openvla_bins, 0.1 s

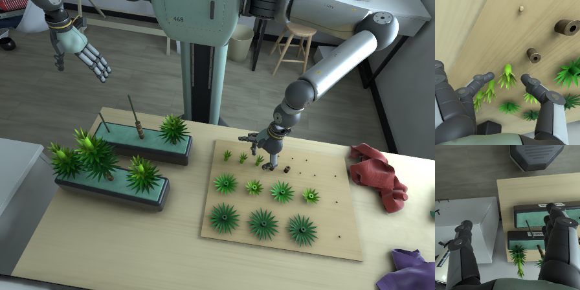R -434 -241 778, -8 55 83, 99 16 -1, 126, tips 0 -75 145, 23 74 147, 0 74 147, -23 74 147. L 155 51 885, -20 59 78, 50 75 -44, 48, tips 0 34 145, 23 -102 129, 0 -32 146, -23 -103 129. Base. Camera 805, 8 -54 -84

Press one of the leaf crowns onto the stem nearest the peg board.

128 128 128 128 128 128 255 128 128 128 128 128 128 128 128 128 128 128 128 128 129 130 128 128 128 78 128 126 128 128 128 128 128 130 128 128 128 128 128 128 128
